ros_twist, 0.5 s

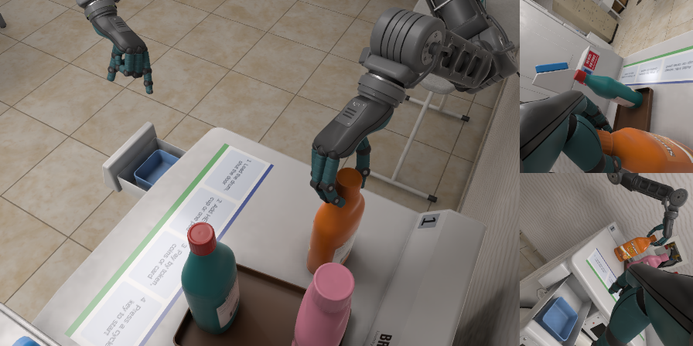R 543 -161 1113, 41 9 -91, -3 100 8, 66, tips 15 -8 124, 15 102 125, 6 43 74, -10 40 66. L 643 375 1217, 24 32 -92, -84 54 -3, 35, tips 15 -19 125, 21 -68 126, 4 -69 125, -12 -70 122. Camera 1031 465 1742, -52 -32 -79, -51 86 0

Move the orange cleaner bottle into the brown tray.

right_twist: {linear: {x: 0.000, y: 0.000, z: 0.000}, angular: {x: 0.00, y: 0.00, z: 0.00}}
right_gripper: {position: 0.065}
right_thumb: {thumb_x: 0.000, thumb_y: 0.000, thumb_z: 0.000}
right_index: {index_x: 0.000, index_y: 0.000, index_z: 0.000}
right_middle: {middle_x: 0.000, middle_y: 0.000, middle_z: 0.000}
right_ring: {ring_x: 0.000, ring_y: 0.000, ring_z: 0.000}
left_twist: {linear: {x: 0.000, y: 0.000, z: 0.000}, angular: {x: 0.00, y: 0.00, z: 0.00}}
left_gripper: {position: 0.016}
left_thumb: {thumb_x: 0.001, thumb_y: -0.022, thumb_z: -0.003}
left_index: {index_x: 0.000, index_y: 0.018, index_z: -0.004}
left_middle: {middle_x: 0.000, middle_y: 0.009, middle_z: 0.000}
left_ring: {ring_x: 0.000, ring_y: 0.018, ring_z: 0.000}
